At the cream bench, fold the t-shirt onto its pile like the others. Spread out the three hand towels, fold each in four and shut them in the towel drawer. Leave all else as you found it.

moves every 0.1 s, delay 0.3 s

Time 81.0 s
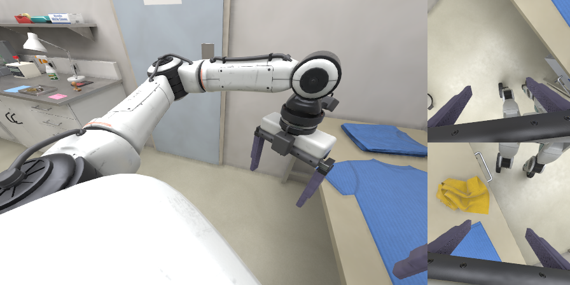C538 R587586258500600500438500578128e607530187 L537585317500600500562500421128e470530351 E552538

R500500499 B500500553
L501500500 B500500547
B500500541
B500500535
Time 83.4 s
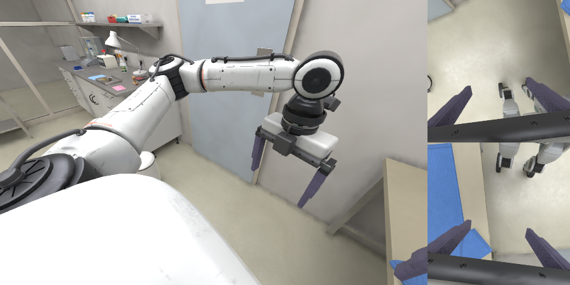C538 R587586258500600500438500578128e604530184 L537585317500600500562500421128e468529349 E552538

B568500499
B566500499
B563500499
B559500499
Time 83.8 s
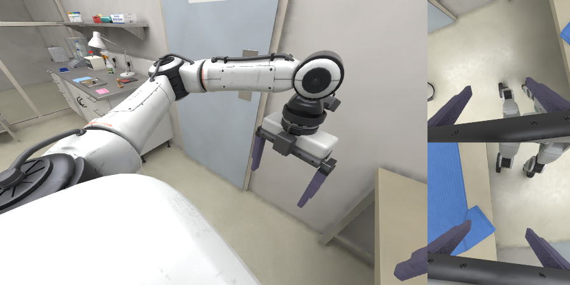C538 R587586258500600500438500578128e604530184 L537585317500600500562500421128e468529349 E552538

B555500499
B550500499
B544499499
B538499499
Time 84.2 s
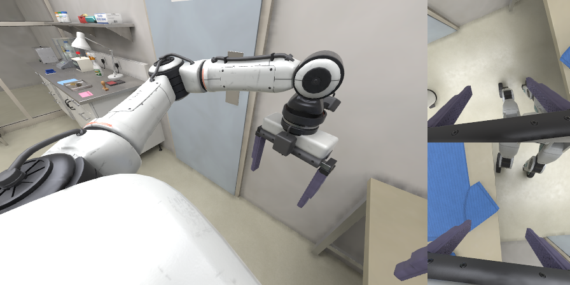C538 R587586258500600500438500578128e605530185 L537585317500600500562500421128e469529349 E552538

B531500499
B524501499
B517500500
B510500500
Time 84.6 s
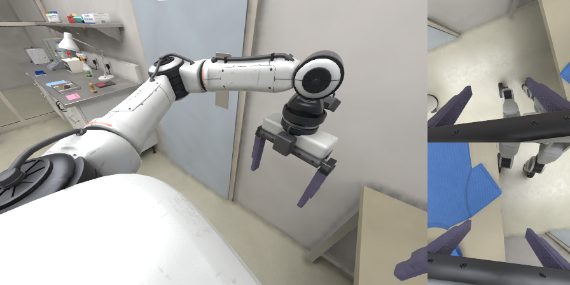C538 R586586258500600500438500578128e607530186 L537585317500600500562500421128e471529351 E552538

hold
hold
hold
hold
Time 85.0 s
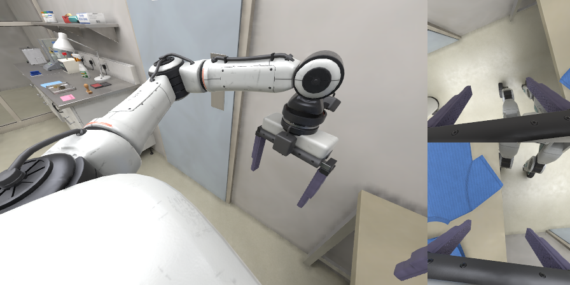C538 R587586258500600500438500578128e607530186 L537585317500600500562500421128e471529351 E552538

hold
E496500
E479501
E451503
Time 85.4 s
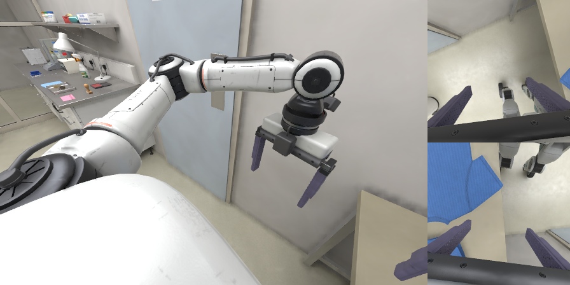C538 R587586258500600500438500578128e607530187 L537585317500600500562500421128e471529351 E552538

E419504
E390506
E368507
E354508
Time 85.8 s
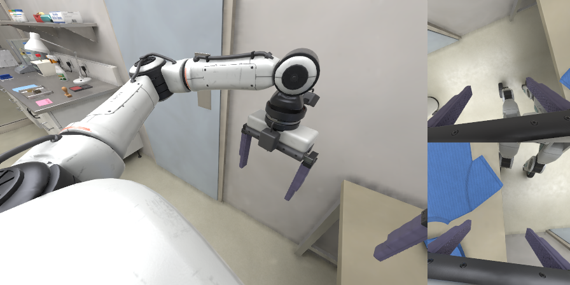C539 R581586273500600500425500566128e613530206 L521585322500600500575500433128e451529345 E542539

E349508
E355507
E371507
E396505
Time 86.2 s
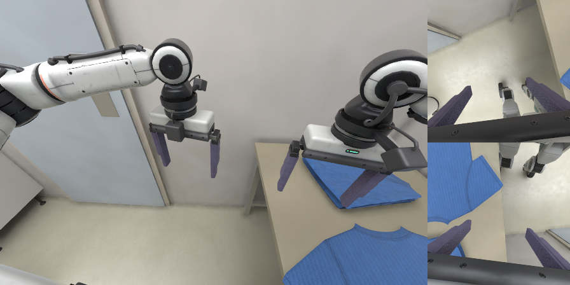C541 R534585317500600500400500503128e602529287 L458584317500600500600500497128e389529289 E502541

E428504
hold
hold
hold
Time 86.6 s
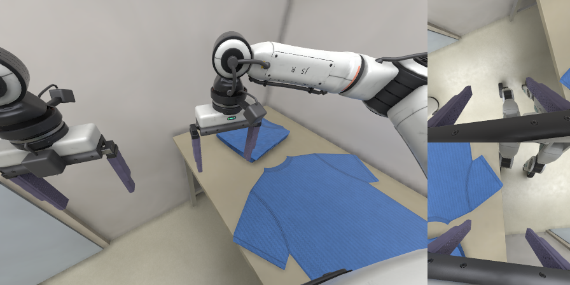C542 R497585325500600500407500463128e571529325 L426584294500600500593500537128e375528240 E478542

hold
hold
hold
hold
B500500498
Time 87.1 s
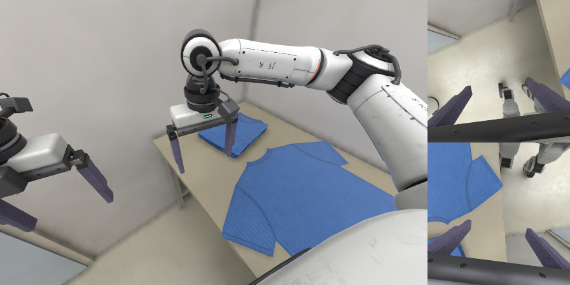C542 R491585325500600500410500457128e565528329 L423584290500600500590500543128e375528233 E475542

B500500490
B500500477
R501500500 B500500463
L501500501 B500500452
R501500500 B500500442
R501500500 L501500500 B500500435
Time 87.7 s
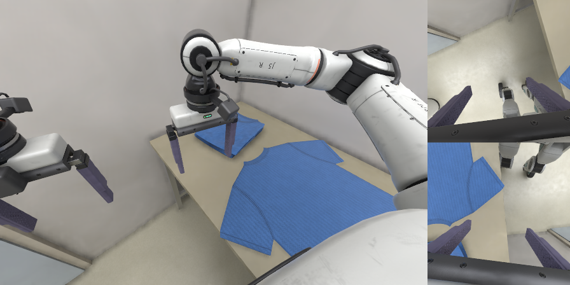C542 R491585325500600500410500457128e568528328 L423584290500600500590500543128e375528236 E475542

L501500500 B500500430
B500500427
B500500428
R500500500 B500500431
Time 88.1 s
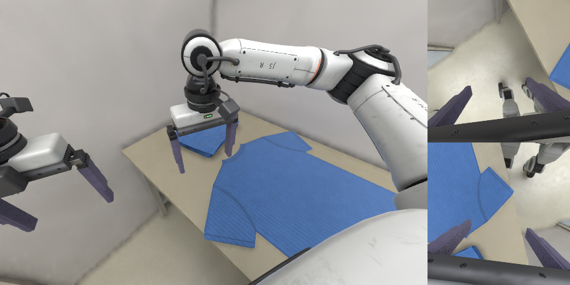C542 R492585325500600500410500457128e569528327 L423584290500600500590500543128e375528237 E475542

B500500437
B500500445
B500500455
B500500467
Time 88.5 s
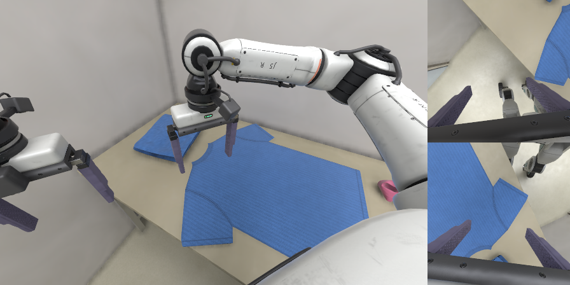C542 R492585325500600500410500457128e566528329 L423584290500600500590500543128e375528234 E475542

R499500500 B500500480
L499500499
R498500499
hold
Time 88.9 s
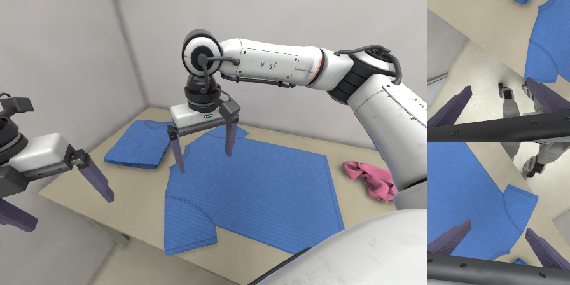C542 R491585325500600500410500457128e566529329 L423584290500600500590500543128e375528234 E475542

R500500500
hold
hold
hold
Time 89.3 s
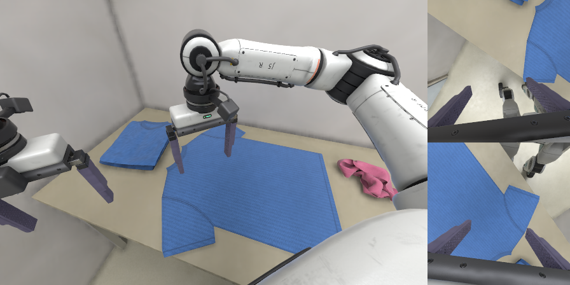C542 R491585325500600500410500457128e565528329 L423584290500600500590500543128e375528233 E475542

B500500499
B500500493
B500500483
B500500471
R501500500 L501500501 B500500461
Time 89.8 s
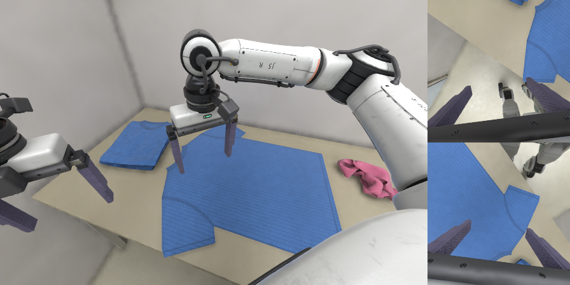C542 R491585325500600500410500457128e566528329 L423584290500600500590500543128e375528234 E475542

B500500451
R501500500 B500500443
B500500436
L501500500 B500500430
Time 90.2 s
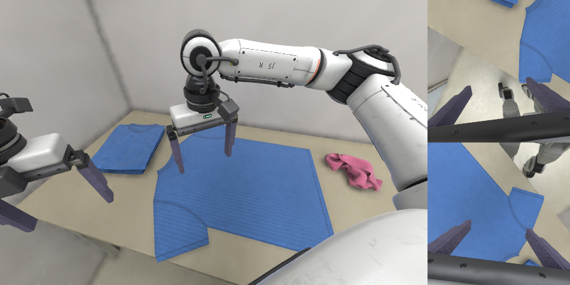C542 R491585325500600500410500457128e566528329 L423584290500600500590500543128e375528234 E475542

B500500426
B500500424
R501500500 B500500424
B500500426
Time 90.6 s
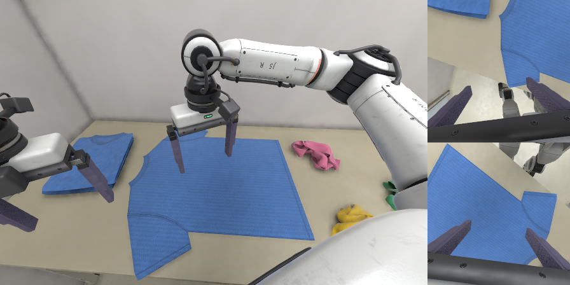C542 R491585325500600500410500457128e566528329 L423584290500600500590500543128e375528234 E475542

R500500500 B500500429
B500500434
B500500440
B500500448
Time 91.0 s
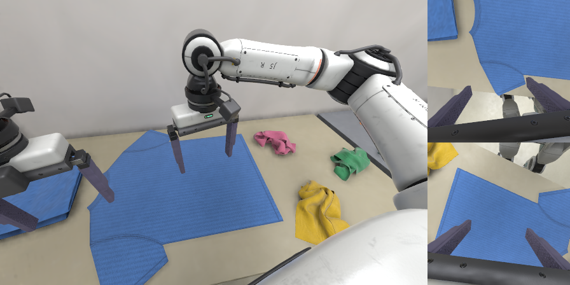C542 R492585325500600500410500457128e566529329 L423584290500600500590500543128e375528234 E475542

B500500458
R499500500 B500500468
L499500500 B500500479
B500500490
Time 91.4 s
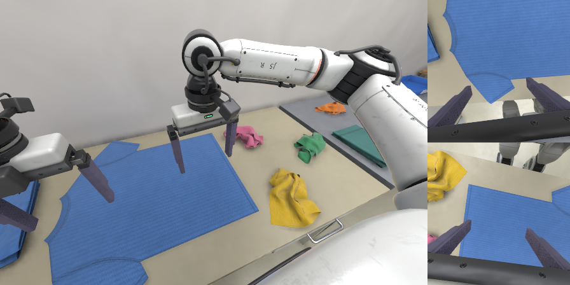C542 R492585325500600500410500457128e566529329 L423584290500600500590500543128e375528234 E475542

R499500499 L499500499
hold
hold
hold
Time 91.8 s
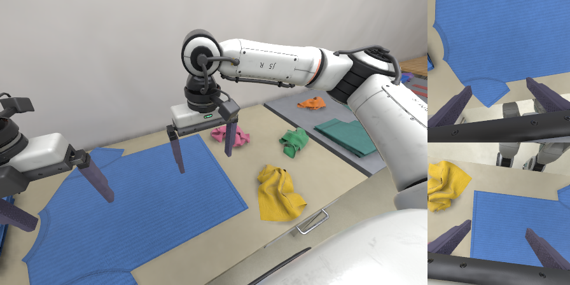C542 R491585325500600500410500457128e565529329 L423584290500600500590500543128e375528234 E475542

hold
E512504
E538512
E568521
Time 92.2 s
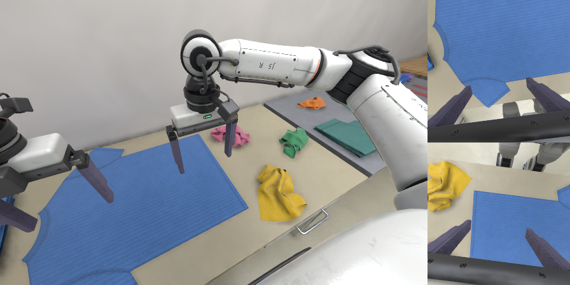C542 R491585325500600500410500457128e566529329 L423584290500600500591500543128e375528234 E475542

E586527
E582526
E558519
hold
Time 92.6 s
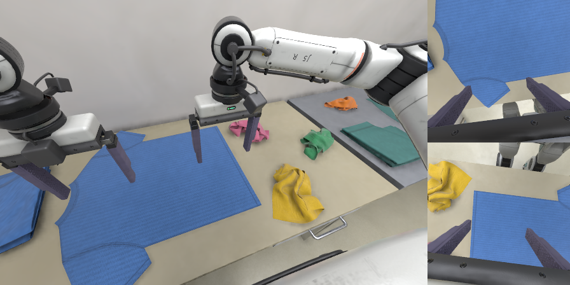C546 R513583324500600500402500479128e586527311 L439583306500600500598500521128e378527263 E488546

hold
hold
hold
hold
